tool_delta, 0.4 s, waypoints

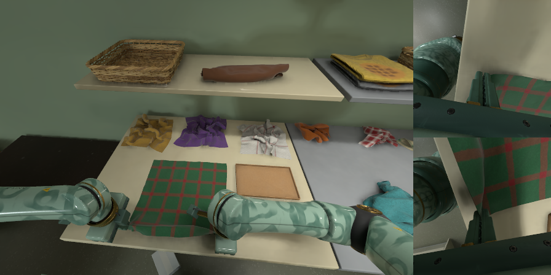R 47 542 127, 0 100 5, 8 -5 100, 2. L -254 545 153, 1 100 5, 9 -5 99, 2. Base. Head 6 46. Camera 1410, 0 72 70, 100 0 0

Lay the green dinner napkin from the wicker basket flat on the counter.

R500492515500500500502 L500491514500500500501
